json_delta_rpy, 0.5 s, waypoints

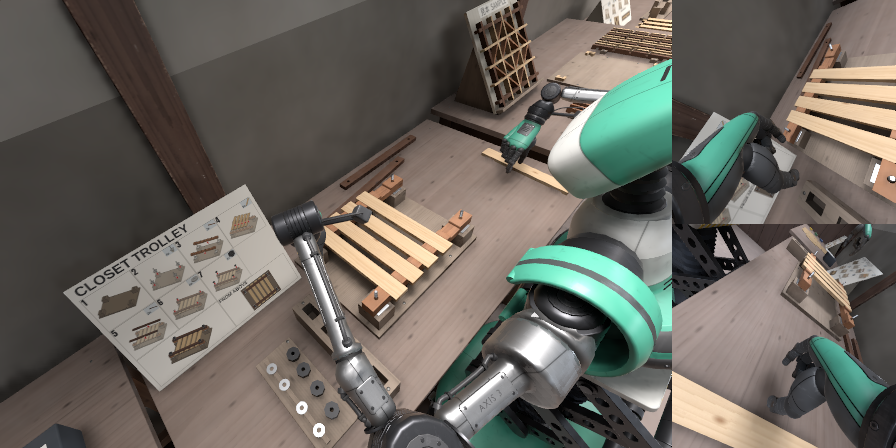R 386 -382 62, 1 1 -100, 9 100 1, 35, tips 15 12 124, 15 81 125, 6 44 74, -10 40 66, -21 39 60. L 506 347 217, 0 0 -100, -82 57 -1, 30, tips 15 -16 124, 15 -78 125, 6 -44 74, -10 -40 66, -21 -39 60. Base. Camera 127 580 758, 54 -41 -73, -69 -72 -10

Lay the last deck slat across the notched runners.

{"right": {"position": {"x": -16.5, "y": -70.6, "z": -22.1}, "rotation": {"roll": -0.4, "pitch": 0.6, "yaw": -0.5}, "thumb": {"thumb_x": -0.1, "thumb_y": -0.1, "thumb_z": 0.0}, "index": {"index_x": 0.2, "index_y": -0.3, "index_z": 0.0}, "middle": {"middle_x": 0.0, "middle_y": 0.1, "middle_z": -0.4}, "little": {"little_x": 0.0, "little_y": 0.1, "little_z": 0.4}}, "left": {"position": {"x": 0.3, "y": 0.1, "z": 0.1}, "thumb": {"thumb_x": -0.1, "thumb_y": -0.3, "thumb_z": 0.0}, "index": {"index_x": 0.0, "index_y": -0.1, "index_z": 0.0}, "middle": {"middle_x": 0.0, "middle_y": 0.0, "middle_z": 0.1}, "ring": {"ring_x": 0.0, "ring_y": -0.1, "ring_z": 0.0}, "little": {"little_x": 0.3, "little_y": 0.1, "little_z": 0.0}}}
